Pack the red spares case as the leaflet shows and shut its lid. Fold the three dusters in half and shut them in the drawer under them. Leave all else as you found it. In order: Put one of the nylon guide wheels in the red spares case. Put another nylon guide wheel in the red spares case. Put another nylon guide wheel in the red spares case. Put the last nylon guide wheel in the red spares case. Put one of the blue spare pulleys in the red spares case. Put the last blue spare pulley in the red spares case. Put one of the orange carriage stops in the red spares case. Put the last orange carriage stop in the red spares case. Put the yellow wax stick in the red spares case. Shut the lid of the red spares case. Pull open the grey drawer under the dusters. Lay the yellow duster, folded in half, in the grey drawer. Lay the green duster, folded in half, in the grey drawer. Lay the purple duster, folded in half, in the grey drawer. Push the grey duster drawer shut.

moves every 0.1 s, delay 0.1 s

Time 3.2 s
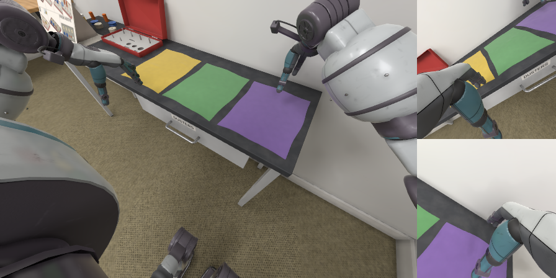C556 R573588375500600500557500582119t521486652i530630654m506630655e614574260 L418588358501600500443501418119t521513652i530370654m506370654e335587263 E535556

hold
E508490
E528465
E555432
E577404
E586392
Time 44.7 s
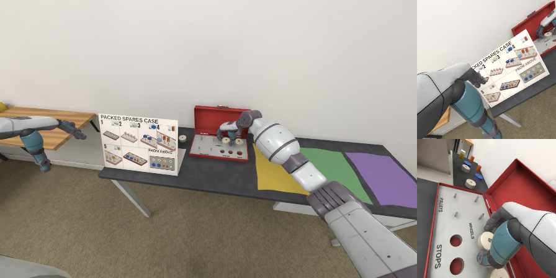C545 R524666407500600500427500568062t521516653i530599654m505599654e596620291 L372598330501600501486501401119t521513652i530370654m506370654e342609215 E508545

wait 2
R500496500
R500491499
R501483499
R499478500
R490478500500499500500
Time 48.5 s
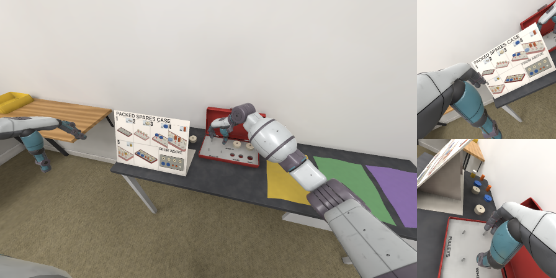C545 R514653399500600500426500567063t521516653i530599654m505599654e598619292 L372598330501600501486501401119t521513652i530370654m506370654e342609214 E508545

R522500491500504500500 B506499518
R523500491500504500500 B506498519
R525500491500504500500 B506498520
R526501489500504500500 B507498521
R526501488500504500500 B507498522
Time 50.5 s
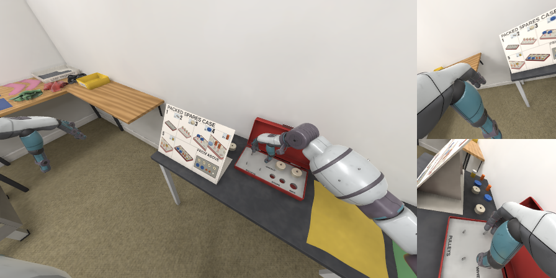C545 R570653367500600500453500588063t521516653i530599654m505599654e640615247 L372598330501600501486501401119t521513652i530370654m506370654e342609214 E508545

R524501479499505500500 B508498525
R524500479500505500500 B508498524
R523500479500505500500 B507498524
R521500479499504500500 B507498523
R520500479499504500500 B507498523
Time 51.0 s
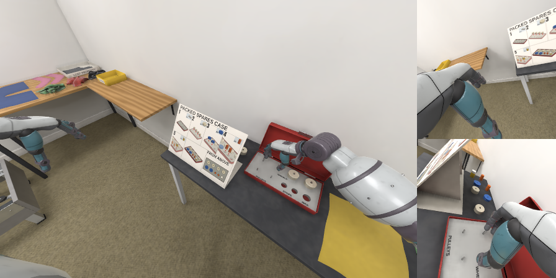C545 R582653355500600500462500592063t521516653i530599654m505599654e648608232 L372598330501600501486501401119t521513652i530370654m506370654e342609214 E508545

R520500479500505500500 B507498522
R519501479500505500500 B507498522
R518499480500504500500 B507499521
R518500480500504500500 B506499521
R516500481500504500500 B506498520
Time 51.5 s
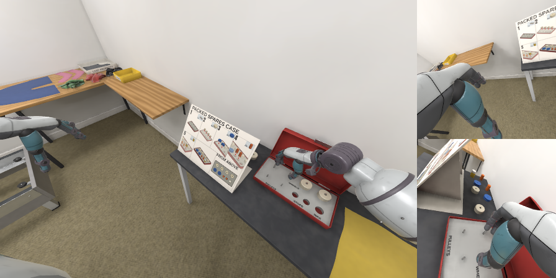C545 R592653344500600500469500595063t521516653i530599654m505599654e656599219 L372598330501600501486501401119t521513652i530370654m506370654e342609214 E508545

R515500481499504500500 B506498519
R515500482499503500500 B506499518
R514501482500503500500 B505499517
R512500483500503500500 B505498516
R511499484500503500500 B505498515
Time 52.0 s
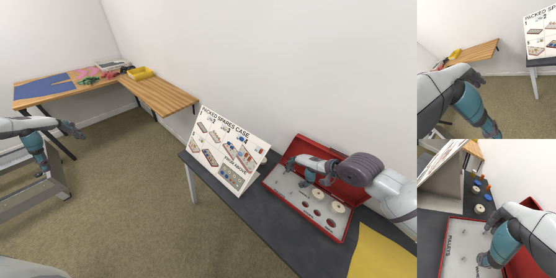C545 R600653334500600500476500597063t521516653i530599654m505599654e661587208 L372598330501600501486501401119t521513652i530370654m506370654e342609214 E508545

R512500485500503500500 B504499514
R511501486499503500500 B504499513
R508500487499502500500 B504499513
R507499489500502500500 B503499512
R507500489500502500500 B503499510
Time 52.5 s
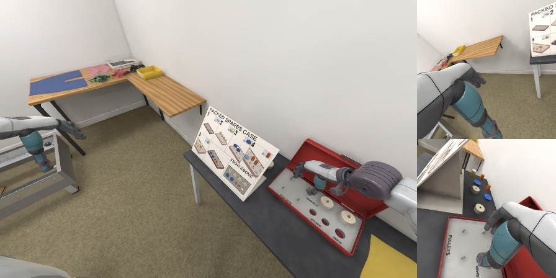C545 R606653327500600500481500598063t521516653i530599654m505599654e665574202 L372598330501600501486501401119t521513652i530370654m506370654e342609214 E508545

R506500490500502500500 B503500508
R506500492 B502500507
R504500493500501500500 B502499507
R503500494500501500500 B502499506
R503500496500501500500 B501500504
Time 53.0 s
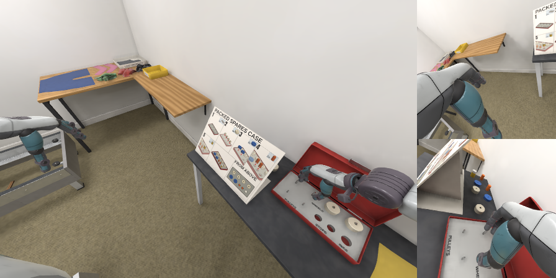C545 R609653322500600500483500599063t521516653i530599654m505599654e667564200 L372598330501600501486501401119t521513652i530370654m506370654e342609214 E508545

R502501497 B501500502
R501500498 B501500502
hold
hold
R500500499
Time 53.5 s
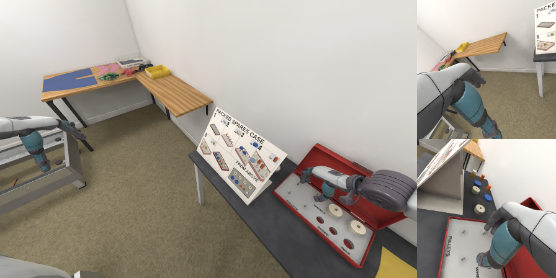C545 R609653321500600500484500599063t521516653i530599654m505599654e667562200 L372598330501600501486501401119t521513652i530370654m506370654e342609215 E508545

hold
hold
hold
E494500
E473503
E442506
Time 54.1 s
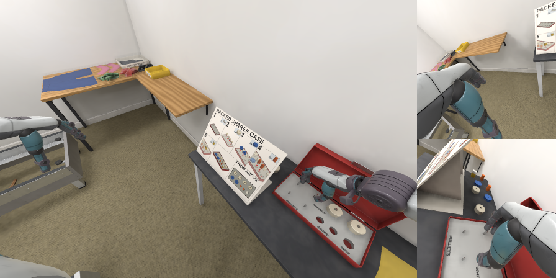C545 R608653322500600500483500599063t521516653i530599654m505599654e667561202 L371598328501600501487501401119t521513652i530370654m506370654e342609213 E507545

E414509
E401510
E409509
E437506
hold
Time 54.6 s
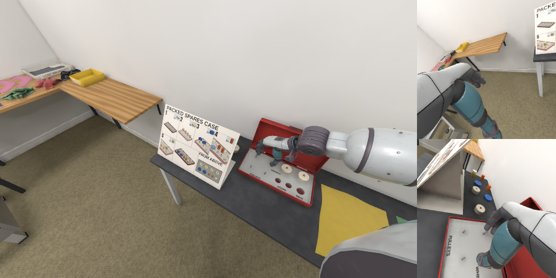C548 R558652360500600500443500582063t521516653i530599654m505599654e662561276 L341597266500600501530501405119t521513652i530370654m506370654e363608149 E482548

hold
hold
hold
hold
hold
R495501504500498500500
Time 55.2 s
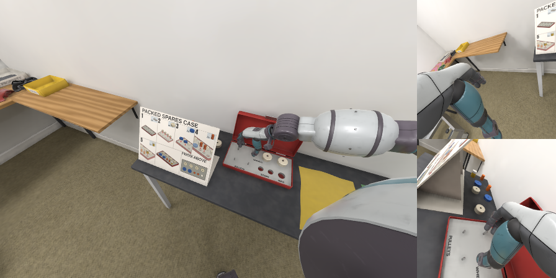C548 R548652365500600500437500577063t521516653i530599654m505599654e658560289 L338597254500600501537501407119t521513652i530370654m506370654e369608139 E478548

R490501508500496500500
R484502513500495500500
R479502517500493500500
R473504520500491500500
R468504523500489500500
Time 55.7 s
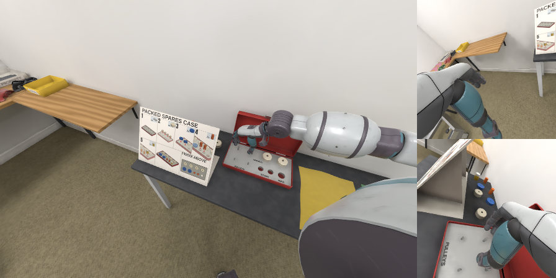C548 R540653371500600500430500571063t521516653i530599654m505599654e651582292 L338597254500600501537501407119t521513652i530370654m506370654e369608139 E478548

R466505525500489500500
R466505525501489500500
R465506522501491500500
R465507520500493500500
R469508516500495500500
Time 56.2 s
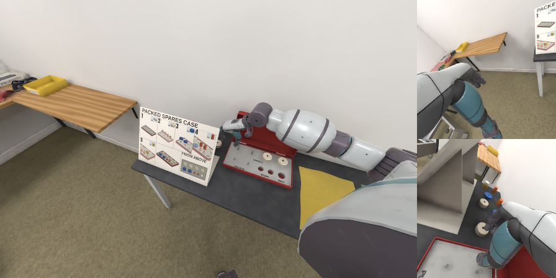C548 R522656383500600500417500556063t521516653i530599654m505599654e633603303 L338597254500600501537501407119t521513652i530370654m506370654e369608139 E478548

R474508513501496500500
R481506510501497500500
R486504507501498501500
R493501503
R498501501
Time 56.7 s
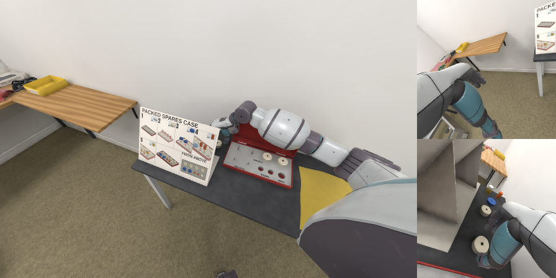C548 R510659389500600500414500551063t521516653i530599654m505599654e624609309 L338597254500600501537501407119t521513652i530370654m506370654e369608139 E478548

R500500500500500500500
hold
hold
R500504500
R500508500
R501512499
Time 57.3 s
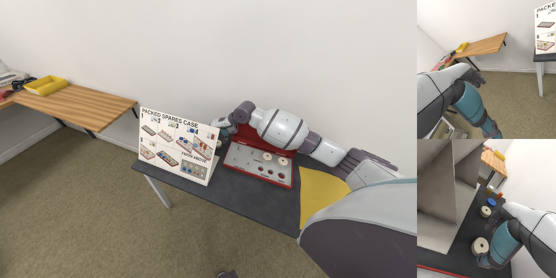C548 R510660389500600500414500551063t521516653i530599654m505599654e623610308 L338597254500600501537501407119t521513652i530370654m506370654e369608139 E478548

R501514499
R500516499
R500516499
R501513499
R501510500
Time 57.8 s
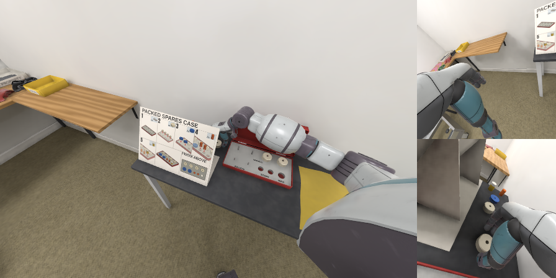C548 R510668389500600500414500551063t521516653i530599654m505599654e622612307 L338597254500600501537501407119t521513652i530370654m506370654e369608139 E478548

R500505500
hold
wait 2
Rt500503500i500498500m500499500
Rt500507500i500495500m500495500
Rt500510500i500492500m500492500
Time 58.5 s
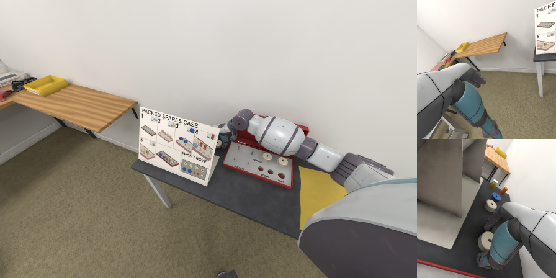C548 R511670389500600500414500551061t521517653i530598654m505598654e622613306 L338597254500600501537501407119t521513652i530370654m506370654e369608139 E478548

Rt500511500i500490500m500490500
Rt500501500i500499500m500501500
Rt501506500i499497500m500499500
Rt501514497i499492498m501497498
Rt502521495i500487497m501493498
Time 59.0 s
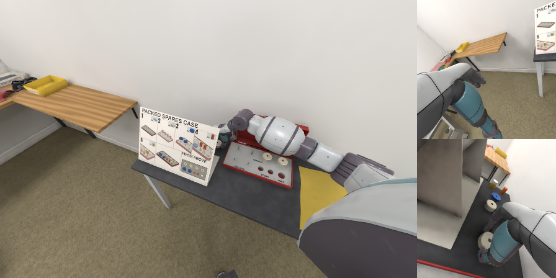C548 R511670389500600500414500551045t522527653i530590654m505592654e622613306 L338597254500600501537501407119t521513652i530370654m506370654e369608139 E478548

Rt501518496
Rt501520495i500486497m500491498
Rt501520496
hold
hold
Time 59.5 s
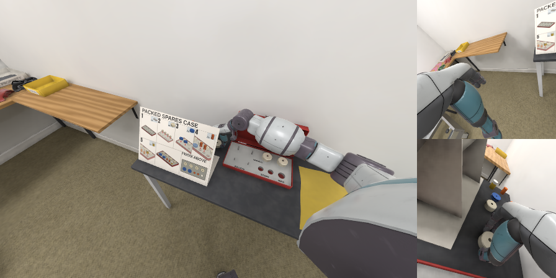C548 R511670389500600500414500551041t522529652i530588654m506591654e622613306 L338597254500600501537501407119t521513652i530370654m506370654e369608139 E478548

R500494500
R500488500
R500481500
R501477499
R505474498500501500500
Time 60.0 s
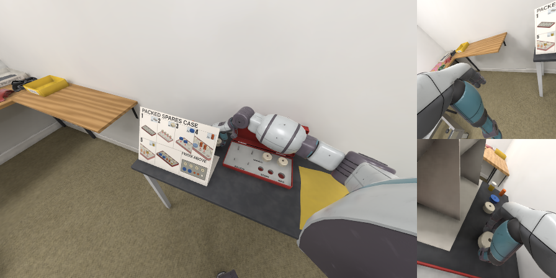C548 R511664389500600500414500551041t522528653i530588654m506591654e624610308 L338597254500600501537501407119t521513652i530370654m506370654e369608139 E478548

R511475495500503500500
R521482491499504500500
R530490487499506500500
R534495485500507500500
R534495484500506500500
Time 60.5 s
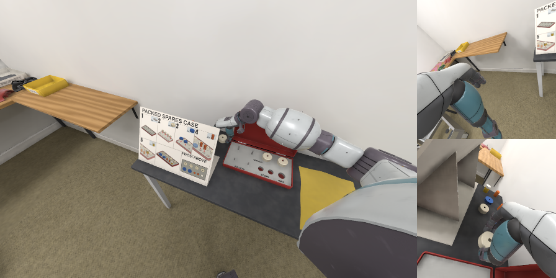C548 R521655384500600500418500557041t522528653i530588654m506591654e636600302 L338597254500600501537501407119t521513652i530370654m506370654e370608139 E478548

R534496485500507500500
R534498486499509500500
R535501486499511500500
R535502486500512500500
R535502485500512500500
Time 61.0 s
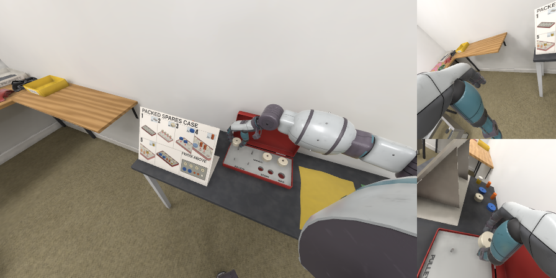C548 R540654376500600500429500570041t522528653i530588654m506591654e652582291 L338597254500600501537501407119t521513652i530370654m506370654e370608139 E478548

R534502486500512499500e520446491
R530502488500511499500
R525502490499509499500
R519502492499506500500
R513500495500504500500
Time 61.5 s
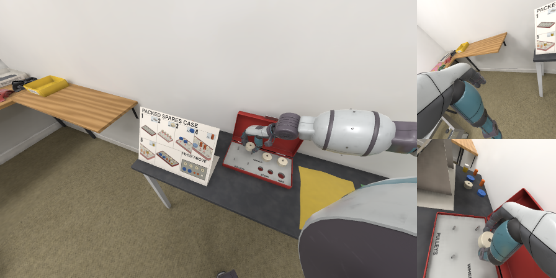C548 R555655370500600500444500583041t522528653i530588654m506591654e659555289 L338597254500600501537501407119t521513652i530370654m506370654e370608139 E478548

R507500497
hold
R500500500500501500500
hold
hold
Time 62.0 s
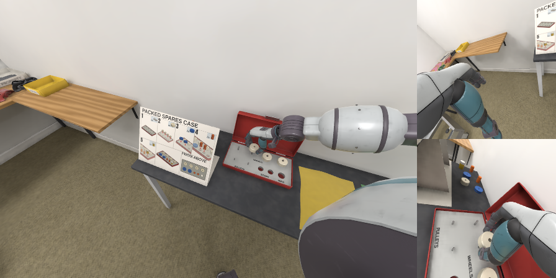C548 R558655369500600500447500585041t522528653i530588654m506591654e659550290 L338597254500600501537501407119t521513652i530370654m506370654e369608139 E478548

hold
R501502499
R501504499
R500505499
R500506499
R500506500
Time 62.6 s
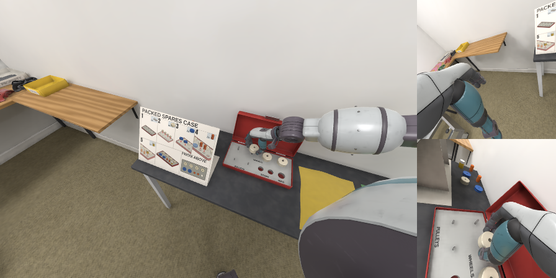C548 R558657369500600500447500585041t522528653i530588654m506591654e659552289 L338597254500600501537501407119t521513652i530370654m506370654e369608139 E478548

R500506500
R500505500
R500505500
R500506500
R500506500
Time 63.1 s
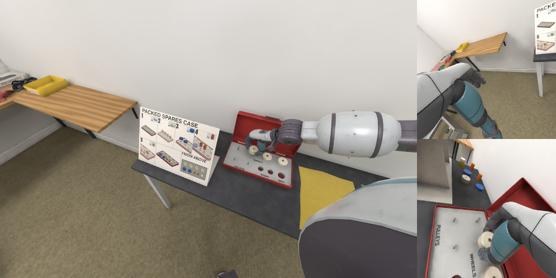C548 R558660369500600500447500585041t522528653i530588654m506591654e659557289 L338597254500600501537501407119t521513652i530370654m506370654e369608139 E478548

R500506500
R500506500
R500506500
R500505500
R500505500
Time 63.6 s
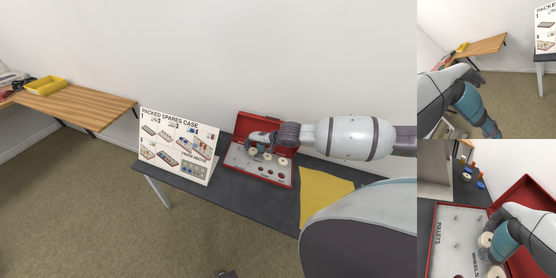C548 R558663369500600500447500585041t522528653i530588654m506591654e659561288 L338597254500600501537501407119t521513652i530370654m506370654e369608139 E478548

R500505500
R500506500
R500506500
Rt502521495m501492499
R500504500
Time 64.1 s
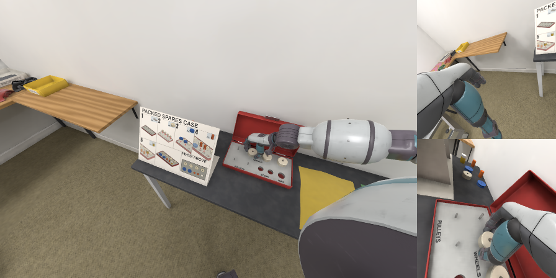C548 R558666369500600500447500585041t522528653i530588654m506591654e659564287 L338597254500600501537501407119t521513652i530370654m506370654e369608139 E478548

hold
R500500501
R500500500
R500501500
hold
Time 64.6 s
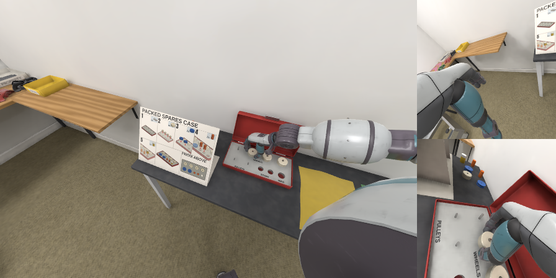C548 R558665369500600500447500585041t522528653i530588654m506591654e659564287 L338597254500600501537501407119t521513652i530370654m506370654e369608139 E478548

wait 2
Rt502518496i499489498m500493498
Rt501508498i500496499m500497499
Rt500499500i500501500m500501500
hold
Rm500501500
Rt500499500i500501500m500501500
Rt500498500i500502500m500502500
Rt500493500i500507500m500506500
Rt500490500i500509500m500508500
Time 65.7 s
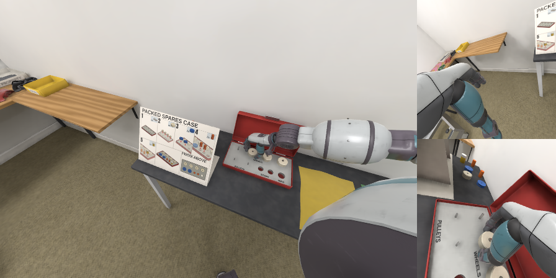C548 R558666369500600500447500585050t522524653i531593654m506595654e659564287 L338597254500600501537501407119t521513652i530370654m506370654e369608139 E478548

Rt500493500i499507500m500505500
Ri499503500m500501500
hold
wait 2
R500494500
R500487500
